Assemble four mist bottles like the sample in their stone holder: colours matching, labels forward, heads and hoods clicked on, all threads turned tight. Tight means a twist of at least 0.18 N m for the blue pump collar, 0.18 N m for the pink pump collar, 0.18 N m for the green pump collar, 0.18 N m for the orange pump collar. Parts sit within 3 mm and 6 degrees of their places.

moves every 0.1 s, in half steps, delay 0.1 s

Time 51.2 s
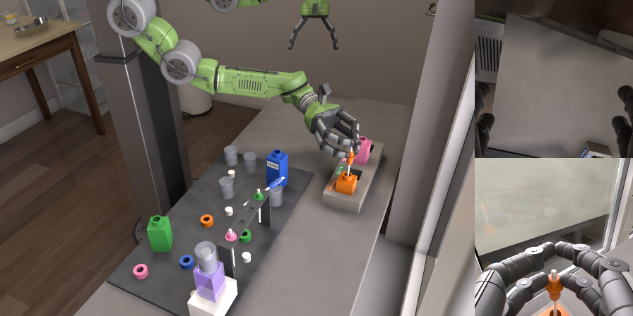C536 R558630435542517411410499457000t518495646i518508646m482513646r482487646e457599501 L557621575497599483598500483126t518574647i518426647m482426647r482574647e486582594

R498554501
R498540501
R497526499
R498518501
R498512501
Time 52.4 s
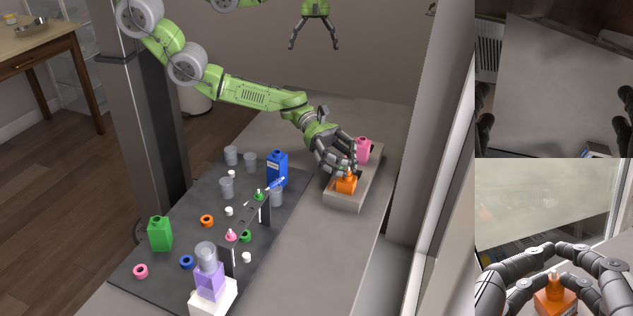C536 R558642435542517411410499457000t518495646i518508646m482513646r482487646e461600500 L557621575497599483598500483126t518574647i518426647m482426647r482574647e486582594

Rt500486501i500511501m500506500r500494500
R498498501
hold
Rr500499500
hold
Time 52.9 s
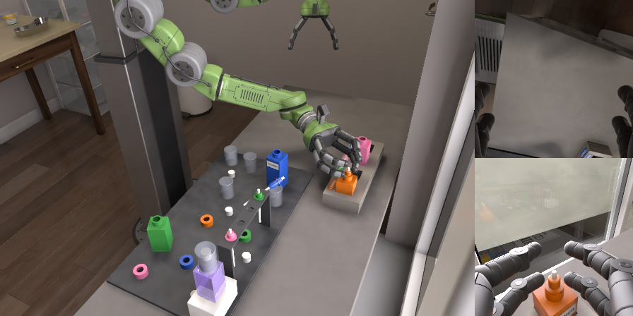C536 R558642435543517411410499457023t518480647i518520647m482519647r482481647e460601500 L557621575497599483598500483126t518574647i518426647m482426647r482574647e486582594

R497494499t500501500i500499500
R491474496504502500500
R483452489511508503500
R459442469522516509500
R436444450534524514500i500501500
R412452430550534515500
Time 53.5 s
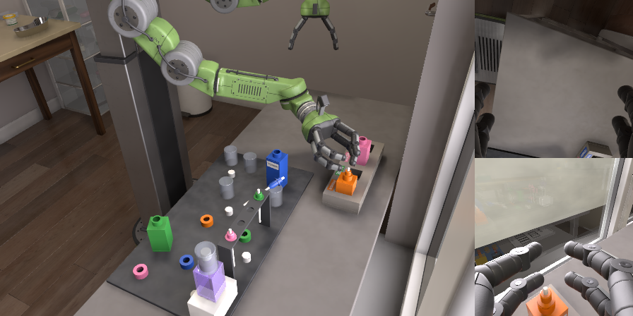C536 R554634432537526411408500461021t518481647i518519647m482519647r482481647e457599500 L557622575497599483598500483126t518574647i518426647m482426647r482574647e486582594

R402458420565542516500
R398464415576546513500
R395468414583550509500t500499500m500501500r500499500
R393472414586552501500
R393474411585552495500
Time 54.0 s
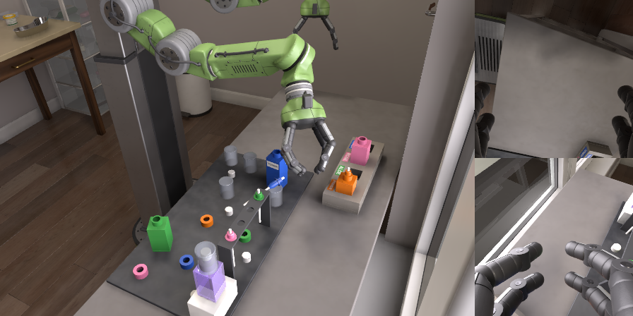C536 R529626413503575434400501496023t518481647i518520647m482519647r482481647e459588492 L557621575497598483598500483126t518574647i518426647m482426647r482574647e486582594

R388478409581552487500
R386482410577548483500
R392490416563542479500
R402500427550534479500
R427514450535524484500
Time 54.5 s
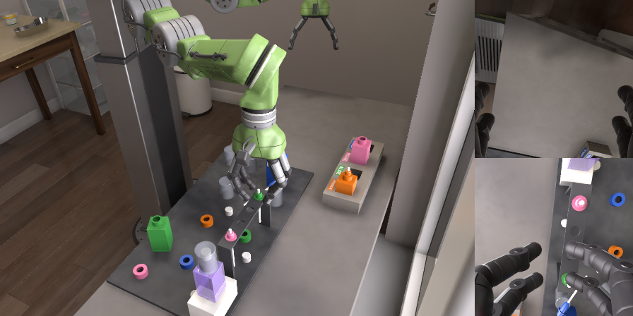C536 R501622392499600497407500538023t518480647i518520647m482520647r482480647e464570460 L557621574497599483598500483126t518574647i518426647m482426647r482574647e486582594

R452524468521516489500
R478518489
R493506499
R497498504498500501500
R499498503
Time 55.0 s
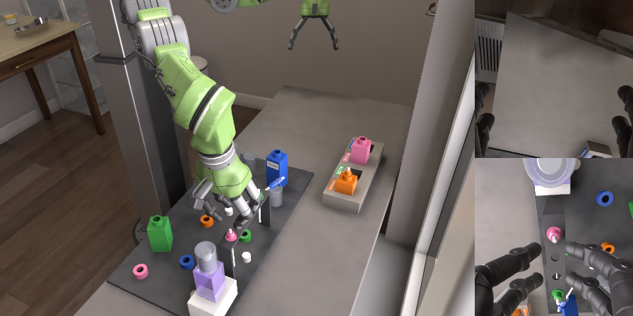C536 R491626384509598515413500549023t518480647i518520647m482520647r482480647e459565447 L557621574497599483598500483126t518574647i518426647m482426647r482574647e486582594

hold
R499502503
R500512504
R501524506500502500500
R501532506
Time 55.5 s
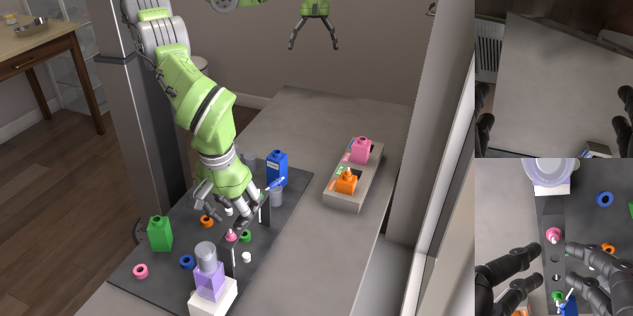C536 R491627384508598515413500549023t518480647i518520647m482520647r482480647e459566447 L557621574497599483598500483126t518574647i518426647m482426647r482574647e486582594

R501534506t500503500i500497500m500497500r500503500
R498530505t500506500i500494500m500495500r500505500
R500520504499502498500m500495500
R499510503t500506500i500494500m500495500r500505500
Rt500506500i500494500m500495500r500505500
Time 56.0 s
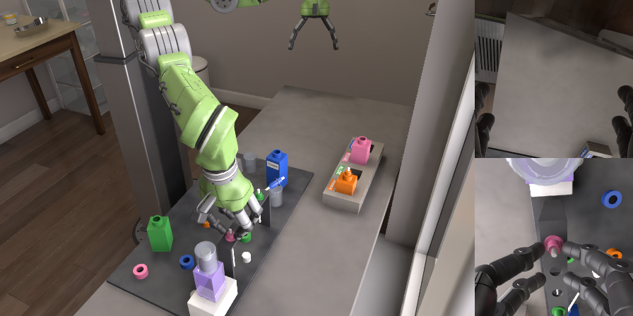C536 R491635385509598515414500550014t518485647i518515647m482516647r482484647e459570448 L557621574497599483598500483126t518574647i518426647m482426647r482574647e486582594

Rt500501500i500499500m500495500r500505500
Rm500495500r500505500
R499500503m500495500r500505500
Rm500495500r500505500
Rm500495500r500505500
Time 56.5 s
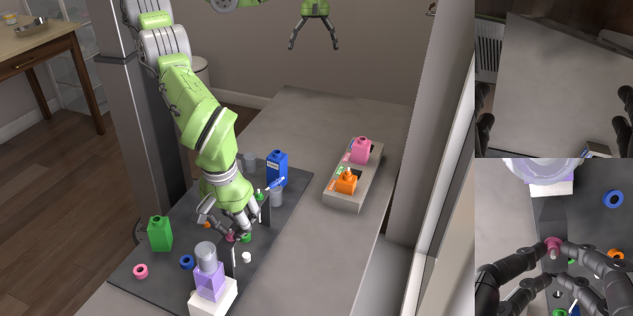C536 R491636385509598515414500551011t518486647i518514647m482509647r482491647e459570448 L557621574497599483598500483126t518574647i518426647m482426647r482574647e486582594

Rt500507497i500492497m500494497r500506497
R499496503t500512495i500484494m500488493r500512493
R499480503t500515493i500478490m500482489r500518489
R499462503t500512495i500482492m500486492r500514492
R499452503t500507497i500488495m500492496r500508496
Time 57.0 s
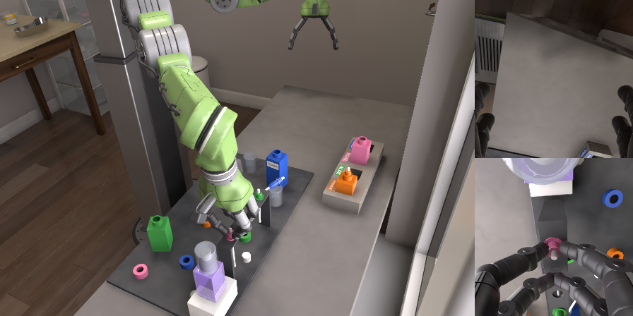C536 R491635385509598515414500551008t518489646i518513647m482505645r482495645e459570448 L557621574497599483598500483126t518574647i518426647m482426647r482574647e486582594

R499450503t500508496i500486494m500490495r500510495
R499450503t500507497i500488495m500492496r500508496
R499450503t500506498i500490496m500494497r500506497
R498452501
R499452503
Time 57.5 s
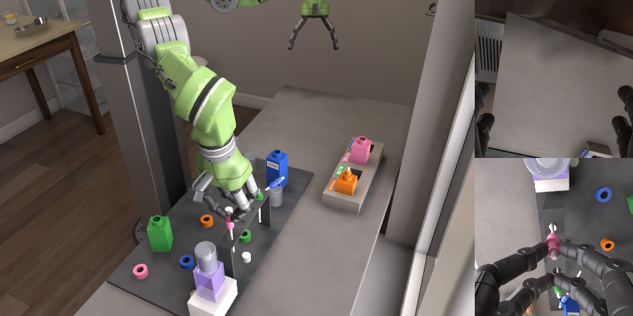C536 R491623385509598515414501551009t518488646i518513647m482506645r482494645e459565449 L557621574497599483598500483126t518574647i518426647m482426647r482574647e486582594

R500450504
R505452509
R521454523500502500500
R539460541
R560470559501504502500t500508497i500489496m500493497r500507497
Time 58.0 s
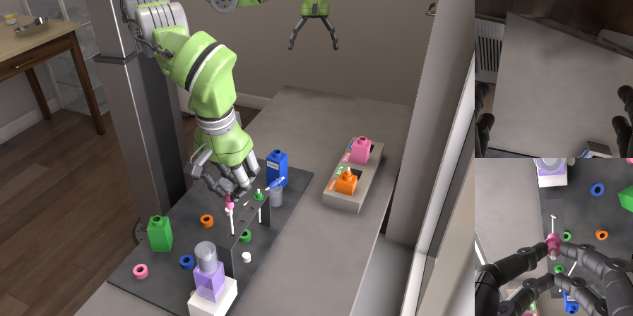C536 R493611387510599514414501551009t518488647i518513647m482506645r482494645e460559449 L557621574497599483598500483126t518574647i518426647m482426647r482574647e486582594

R573478573501506502500t500509497i500487495m500491496r500509496
R581484580500508500500t500507497i500489496m500493497r500507497
R582490581502510499500t500508497i500487495m500491496r500509496
R580494580502510499500t500510496i500485494m500489495r500511495
R580494580502510499500t500511495i500483492m500487494r500513494
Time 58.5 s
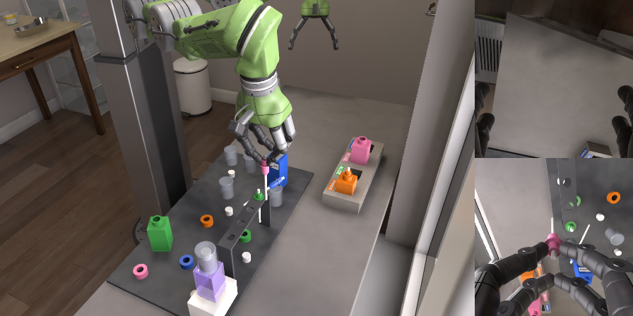C536 R511606404510599513417500556009t518488647i518513647m482506645r482494645e466561460 L557621574497599483598500483126t518574647i518426647m482426647r482574647e486582594

R581496580502510499500t500512494i500481491m500485492r500515492
R581498580502510499500t500508496i500487494m500491496r500509496
R581500580500510500500t500509496i500485493m500489495r500511495
R580500580499512498500t500505498i500490496m500494498r500506498
R580500580501512497500t500507497i500488495m500492496r500508496
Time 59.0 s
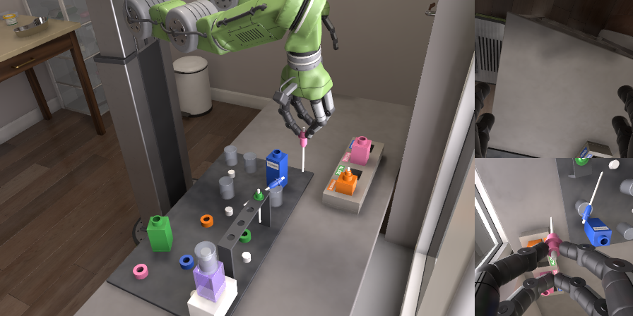C536 R533605425510599513423500564008t518488646i518513647m482506645r482494645e474565469 L557621574497599483598500483126t518574647i518426647m482426647r482574647e486582594

R579500579501510497500t500506498i500490496m500494497r500506497
R580502578502510499500t500507498i500489496m500493497r500507497
R580504578500510500500t500509497i500487495m500491496r500509496
R580506578499510498500t500510496i500485494m500489495r500511495
R579510579501508497500t500511495i500483492m500487494r500513494
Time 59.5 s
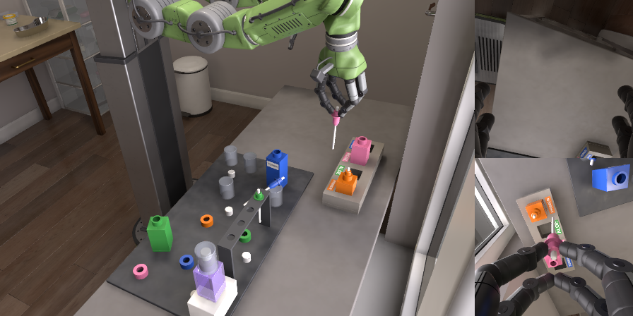C536 R554606445511599512430500571009t518488647i518513647m482506645r482494645e484569476 L557621574497599483598500483126t518574647i518426647m482426647r482574647e486582594

R578514577501508497500t500512494i500481491m500485492r500515492
R573520573499506498500t500513494i500479490m500483492r500517492
R559526557499506498500
R539532541
R517522520501502497500
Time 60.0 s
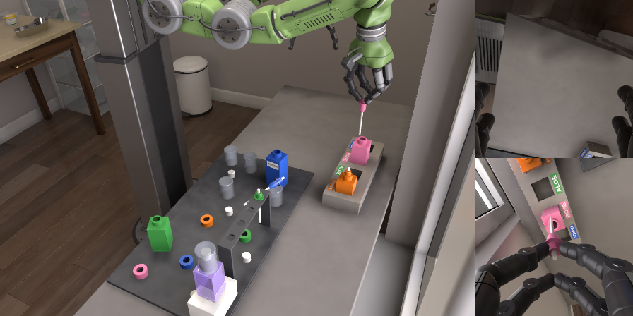C536 R574611464512599511434500575008t518489646i518513647m482505645r482495645e496570483 L557622575497599483598500483126t518574647i518426647m482426647r482574647e486582594

hold
Rt500511496i500482492m500486493r500513493
Rt500506498i500487495m500492496r500508496
Rt500505498i500490496m500494497r500506497
hold
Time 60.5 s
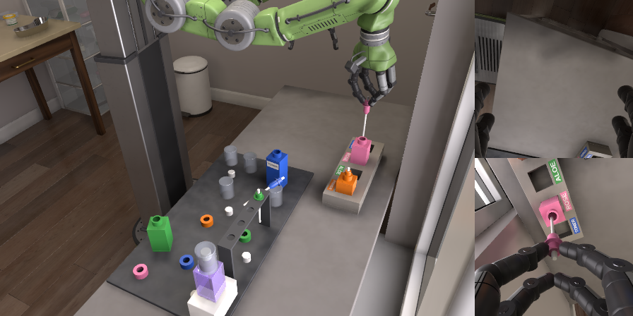C536 R576614466513599511435500576008t518488647i518513647m482506645r482494646e497571484 L557621574497599483598500483126t518574647i518426647m482426647r482574647e486582594

R499504498502500499500
R498510496506500499500
R498516496507500501500
R498518496
R499514498
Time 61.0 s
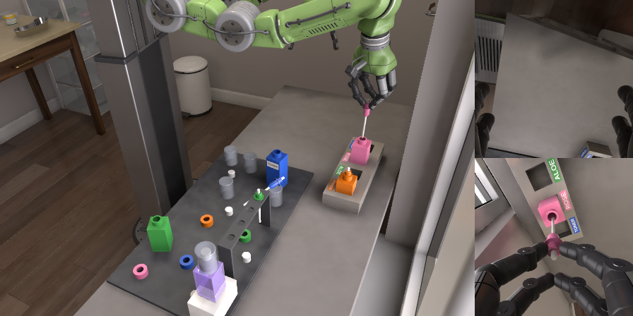C536 R576616466513598514435498576009t518488647i518513647m482506646r482494646e497571483 L557621575497599483598500483126t518574647i518426647m482426647r482574647e486582594

hold
hold
hold
hold
R496510500499500498500
R496524500498500496500
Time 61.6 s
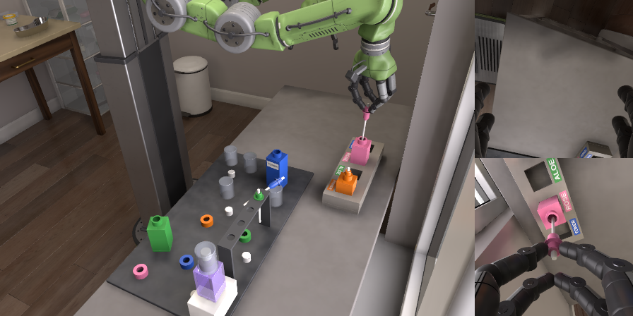C536 R576618466513598515435497576009t518488647i518513647m482506646r482494646e497572482 L557621575497599483598500483126t518574647i518426647m482426647r482574647e486582594

R496544502
R498556501
R498566501
R497562499t500508497i500488495m500491496r500508496
R498546501t500509496i500486494m500490495r500510495
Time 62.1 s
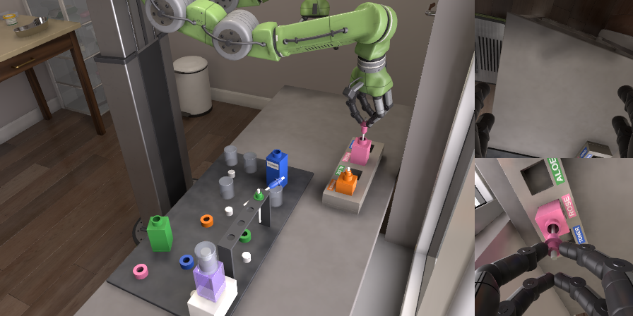C536 R576630466514598514435498576009t518488647i518513647m482506646r482494646e495577483 L557621575497599483598500483126t518574647i518426647m482426647r482574647e486582594

R497528499t500510496i500484493m500488494r500512494
R498516501t500506498i500490496m500494498r500506498
R496512502
R498506501
Rm500493497
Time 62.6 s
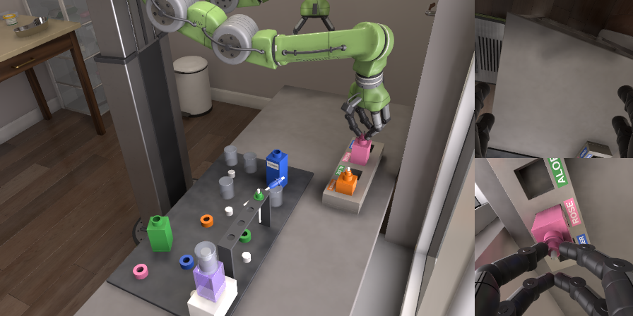C536 R576638466514598514435499576009t518488647i518513647m482506646r482494646e495579483 L557621574497599483598500483126t518574647i518426647m482426647r482574647e486582594

Rt500507497i500489495m500492496r500508496
Ri500490496m500493497r500507497
Rt500505498i500492497m500495498r500505498
Rt500501499i500497499m500498499r500502499
R498500501498498501500t500499500i500501500m500501500r500499500
Rt500499500m500501500r500499500
Rt500498500i500502500m500502500r500498500
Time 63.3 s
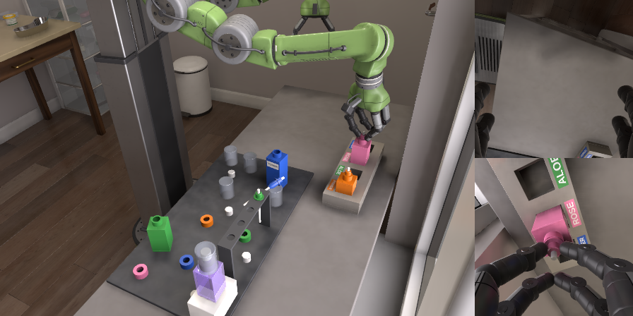C536 R576638466514598513434499575011t518487647i518514647m482507646r482493646e495579483 L557621574497599483598500483126t518574647i518426647m482426647r482574647e486582594

Rt500497500i500502500m500503500r500497500
Rt500494500i500506500m500507500r500492500
Rt500494500i500507500m500510500r500490500
Rt500497500i500504500
Ri500500499r500495501
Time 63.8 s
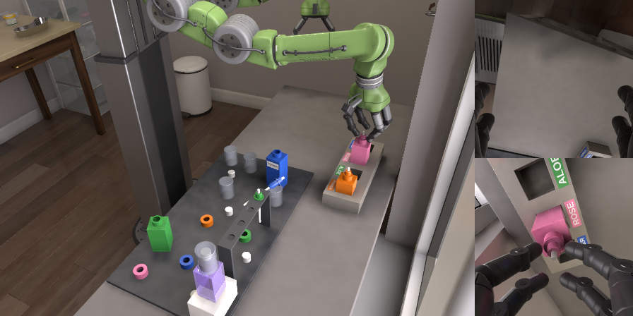C536 R576639466514598513434499575024t518480647i518520647m482515646r482485646e495579483 L557621574497599483598500483126t518574647i518426647m482426647r482574647e486582594

Rt500501500i500498500
R495486498m500501501
R488464495
R472450485502500499500i500501500m500501500r500499500
R447452471t500499500i500501500
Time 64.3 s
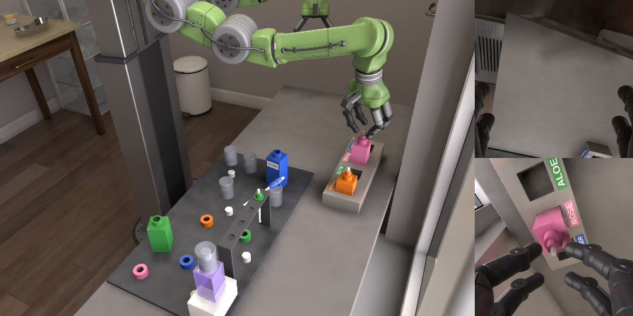C536 R575634465514598513434499575022t518481647i518519647m482519647r482481647e494579483 L557622574497599483598500483126t518574647i518426647m482426647r482574647e486582594

R421464455502500499500m500501500
R401474443502500499500r500499500
R388482436502500499500t500498500i500502500m500502500r500498500
R385490433502500499500
R384494432504500498500t500498500i500502500m500503500r500498500
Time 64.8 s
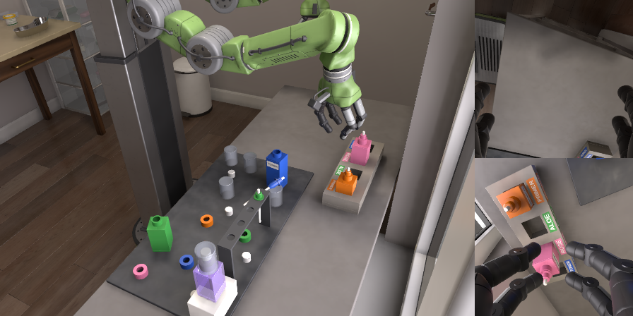C536 R553626452517598514435500576025t518479647i518521647m482520647r482479647e480584481 L557621574497599483598500483126t518574647i518426647m482426647r482574647e486582594

R384498432m500502500
R384500432503500501500t500498500i500502500m500503500r500498500
R385502433502500499500m500502500
R383504434504500498500t500497500i500503500m500502500r500497500
R382508432t500498500
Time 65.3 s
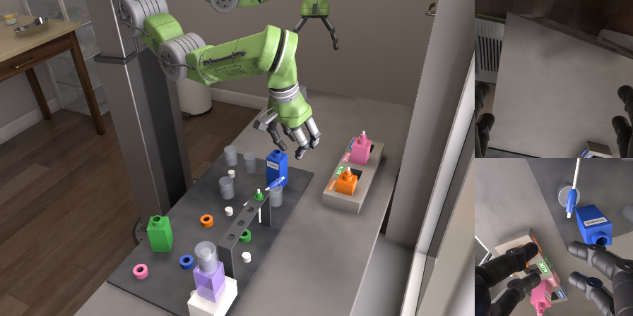C536 R524626434519597516435500576030t518477647i518523647m482524647r482477647e463587479 L557621574497599483598500483126t518574647i518426647m482426647r482574647e486582594

R382510432502500499500t500498500i500503500m500502500r500497500
R385512433504500498500m500502500
R385514433504500498500t500498500i500502500m500503500r500498500
R385516433502500499500t500498500
R385518433501500497500t500498500i500502500r500498500
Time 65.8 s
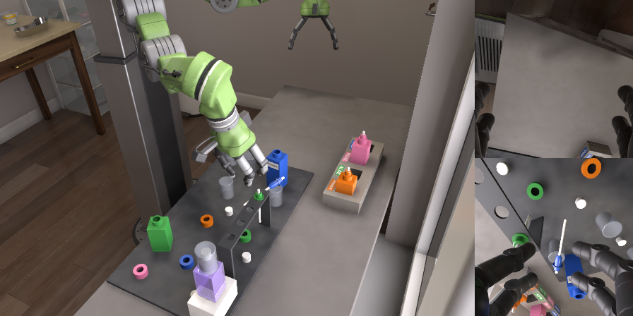C536 R494629417522596519435500576037t518474647i518527647m482527647r482474647e452585475 L557621574497599483598500483126t518574647i518426647m482426647r482574647e486582594

R385522433i500501500m500501500
R386524435502500499500
R387528437502500499500
R388532436
R388540436499500498500
